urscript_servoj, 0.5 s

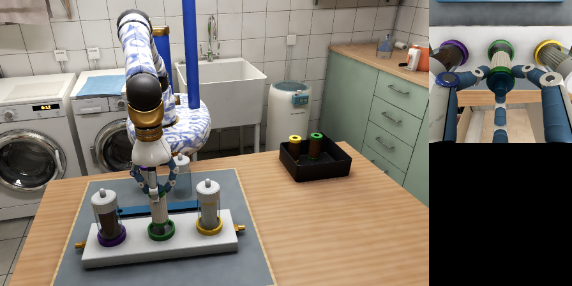R joints 7 42 14 70 -10 69 -53, 625 7 1036, 1 0 -100, 51 86 0, 36, tips 0 -26 146, 23 13 146, -22 13 146. Torso joints 582. Base. Camera 1278 70 1507, -88 11 -47, 13 99 -2
servoj([0.1303, 0.7299, 0.2492, 1.2284, -0.1820, 1.1990, -0.9182])
rq_move(190)
set_thumb([0.000, -0.026, 0.146])
set_index([0.023, 0.013, 0.146])
set_middle([-0.022, 0.013, 0.146])
set_torso([0.582])
set_base([0.000, 0.000, 0.0000])

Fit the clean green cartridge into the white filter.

servoj([0.1289, 0.7609, 0.2430, 1.2669, -0.1892, 1.1298, -0.9116])
rq_move(216)
set_thumb([0.000, -0.013, 0.141])
set_index([0.007, 0.003, 0.138])
set_middle([-0.007, 0.003, 0.139])
